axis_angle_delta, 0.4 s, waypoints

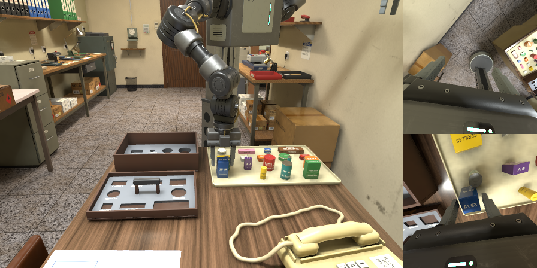R 448 -485 58, 0 0 -100, 58 82 0, 54. L 539 376 567, 0 0 -100, 0 -100 0, 110. Base. Camera 1045 -1031 489, -74 56 -37, 60 80 0

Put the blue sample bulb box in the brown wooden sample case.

right position: 0.0 0.0 -0.2; rotation: -0.31 -0.92 0.25 0.1; gripper: 3.1
left position: 0.0 0.1 0.0
base: 0.0 0.0 0.0
